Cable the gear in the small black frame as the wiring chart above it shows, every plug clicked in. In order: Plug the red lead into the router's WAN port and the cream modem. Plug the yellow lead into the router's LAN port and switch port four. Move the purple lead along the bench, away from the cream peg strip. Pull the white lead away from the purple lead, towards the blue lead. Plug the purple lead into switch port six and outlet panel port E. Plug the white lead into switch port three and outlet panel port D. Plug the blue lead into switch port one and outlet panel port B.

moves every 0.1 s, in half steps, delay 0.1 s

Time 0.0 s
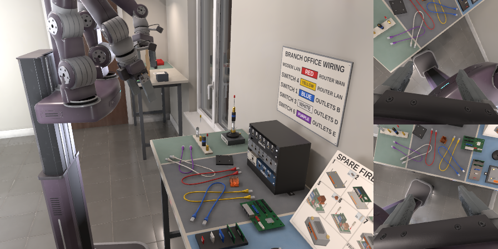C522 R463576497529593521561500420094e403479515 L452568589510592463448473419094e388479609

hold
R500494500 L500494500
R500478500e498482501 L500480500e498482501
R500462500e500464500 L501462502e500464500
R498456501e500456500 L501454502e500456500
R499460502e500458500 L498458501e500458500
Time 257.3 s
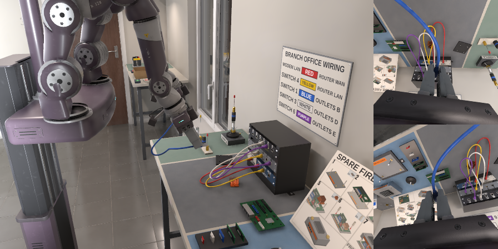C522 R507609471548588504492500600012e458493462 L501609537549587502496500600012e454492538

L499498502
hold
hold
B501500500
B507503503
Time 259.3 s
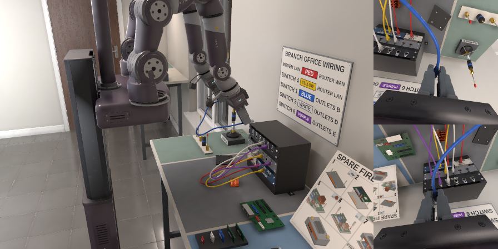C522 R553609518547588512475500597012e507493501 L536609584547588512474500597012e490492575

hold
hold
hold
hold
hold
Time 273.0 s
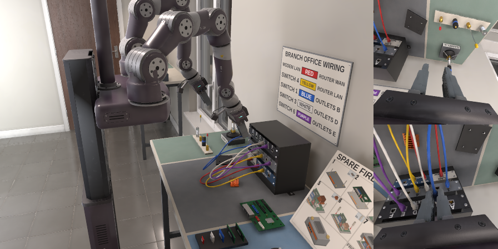C522 R559638550539591510474500597012e520519528 L523619607548587512475500597032e488500596

R506508498506492490500
R506508498504492491500
R506506500504490491500
R507506502504492493500
R509506502504494493500
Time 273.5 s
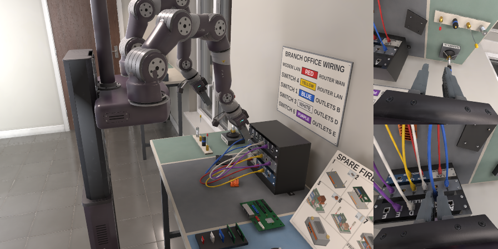C522 R562640551546587517466500594012e519524527 L523619607548587512475500597032e488500596

R511504501
R513500501501498498500
R508498500
hold
hold
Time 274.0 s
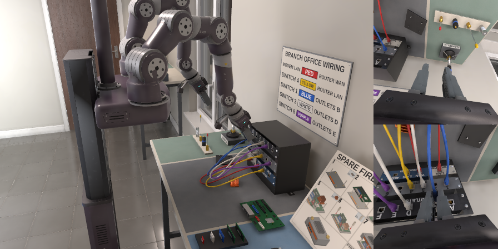C522 R565641552548586519464499593012e520526526 L523619607548587512475500597032e488500596

hold
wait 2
R499496498499498498500
R500496500
R500498500
R502498499
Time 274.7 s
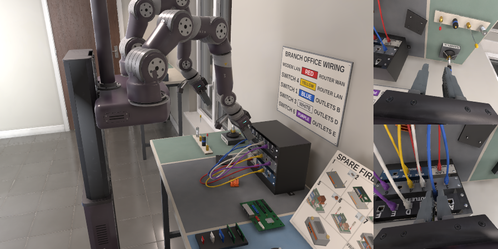C522 R565641552549585519463500593012e520526526 L523619607548587512475500597032e488500596

R501498498
R501500496
R502502493
R502502493
hold
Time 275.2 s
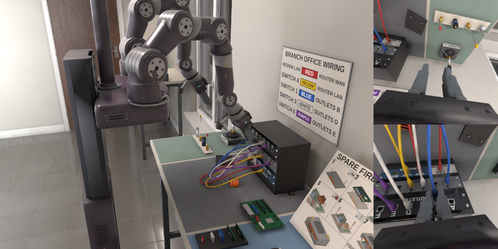C522 R566641551549585520463500593012e521527525 L523619607548587512475500597032e488500596

R501500496499502502500
R501498498496508507500
R502496499496514514500
R499494502495516518500
R497492503497516518500
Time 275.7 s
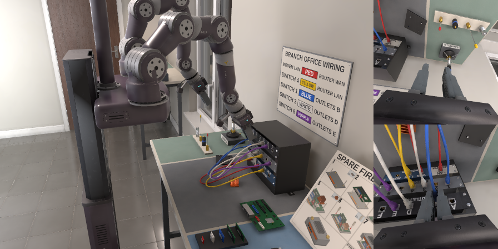C522 R566641552544589514470500595012e521526526 L523619607548587512475500597032e488500596

hold
R498496501499502502500
hold
R498498499500500500500
hold
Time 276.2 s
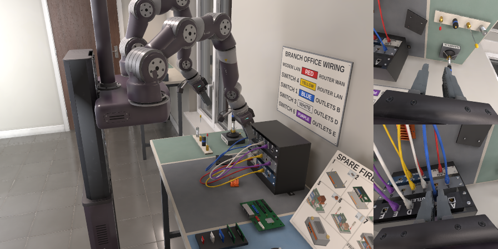C522 R566640552539592510475500597012e523523529 L523619607548587512475500597032e488500596

R501498498
R506498498
R508498500
R508498500
R506498500
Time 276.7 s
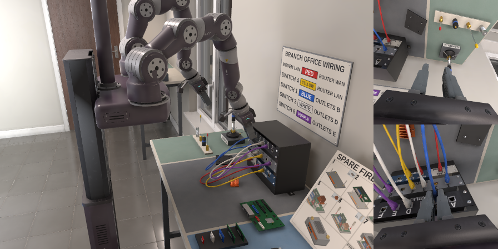C522 R567640553538592510475500597012e524524529 L523619607548587512475500597032e488500596

R506498500
R506498500
R508498500
R508498500
R511498501
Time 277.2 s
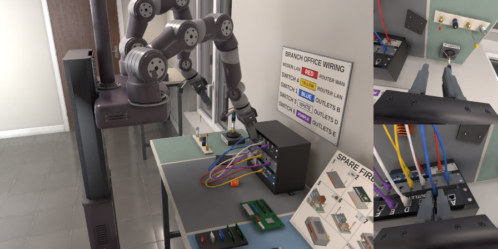C522 R569640553538592510475500597012e525524529 L523619607548587512475500597032e488500596

hold
hold
R502500499500500500500
R504500499
R504498501501500498500
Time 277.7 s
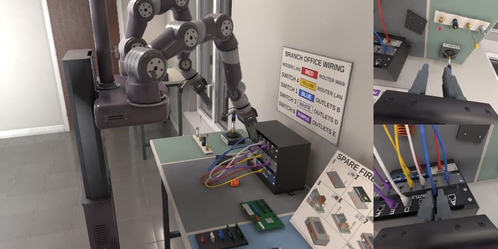C522 R569640553538592509475500597012e526524529 L523619607548587512475500597032e488500596

hold
R502498499
hold
R499498498
R495498497
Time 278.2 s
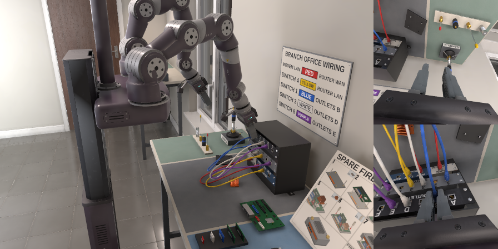C522 R569640553538592510475500597012e525524529 L523619607548587512475500597032e489500596

R491498496
hold
hold
hold
R495496497
hold
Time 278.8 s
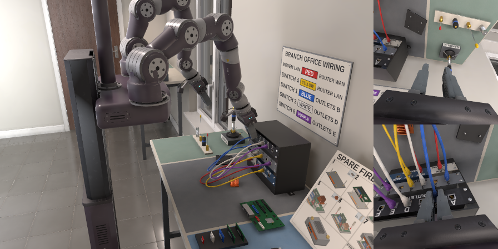C522 R569640553539592510475500597012e525524529 L523619607548587512475500597032e488500596

hold
hold
R495498497500500500510
hold
hold
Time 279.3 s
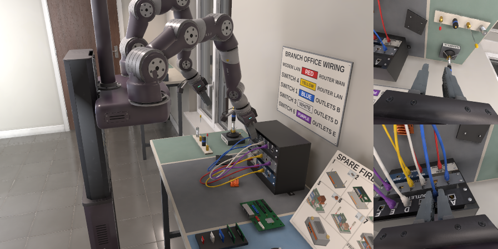C522 R569640553539592510475500597022e525524529 L523619607548587512475500597032e488500596

hold
R495492497
R486476494
R477458492
R475446493
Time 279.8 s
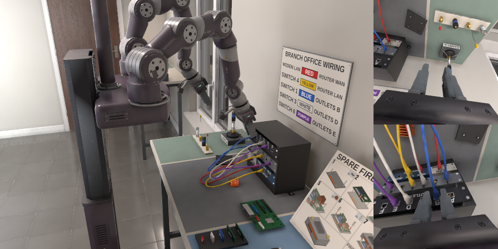C522 R567637553539592510475500597022e524522528 L523619607548587512475500597032e488500596

R476436488500500500534
R473426479
R473428462500500500500
R477454432499500498500
R480482408501500496500
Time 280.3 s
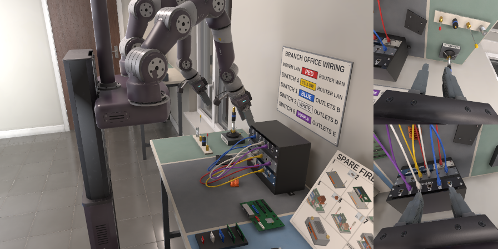C522 R561619547540591511475500597056e517505523 L523619607548587512475500597032e488500596

R481496395
R483502395501500496500
R483502397501500496500
R484502399501502496500
R484502399501502496500
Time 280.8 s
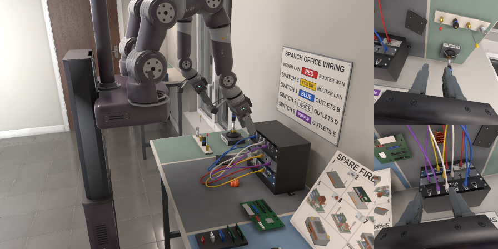C522 R557618520543589512474499597056e513501505 L523619607548587512475500597032e488500596

R484502399499500496500
R484502401498500494500
R486502413500502494500
R487500431
R491500453499500498500
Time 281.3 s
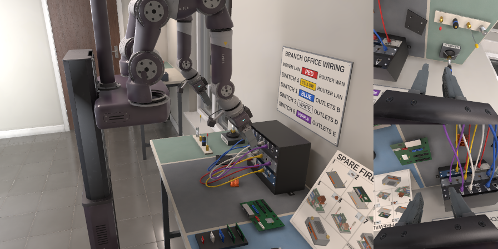C522 R554619496547587513475499597056e514501488 L523619607548587512475500597032e488500596

R496500478
R498498494
hold
R498498499
hold
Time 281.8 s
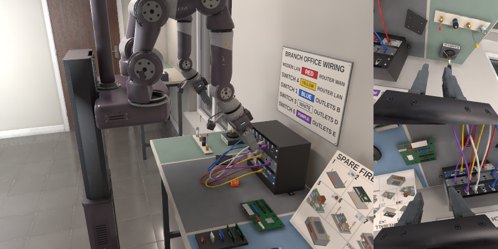C522 R553619491548587513474500597056e514501483 L523619607548587512475500597032e489500596

hold
hold
hold
hold
hold
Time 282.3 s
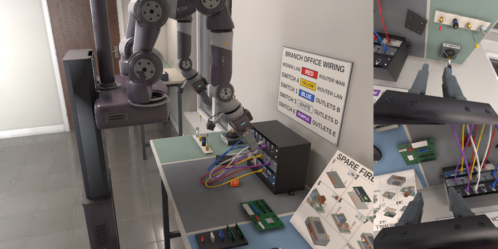C522 R553619491548587513474500597056e514501483 L523619607548587513475500597032e488500596

hold
hold
hold
hold
hold
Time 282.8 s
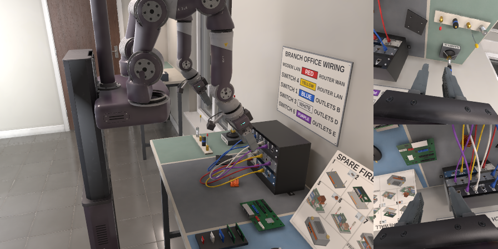C522 R553619491548587513474500597056e514501483 L523619607548587513475500597032e489500596

done
